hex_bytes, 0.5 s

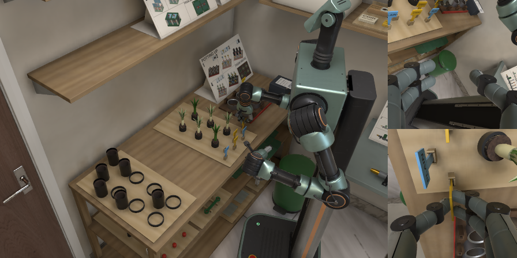R 279 1308 1523, 7 98 18, -81 -5 58, 0, tips 0 -8 145, 12 6 146, -12 6 146. L 296 1155 1131, 29 53 79, 79 -60 11, 44, tips 0 31 145, 12 -30 147, -12 -30 147. Base. Camera 1409, 0 67 74, 100 0 0

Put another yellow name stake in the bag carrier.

6BA8FC632800800800FFF800800800800800800800800800800800800800800800A56800800800800800800800800800800800800
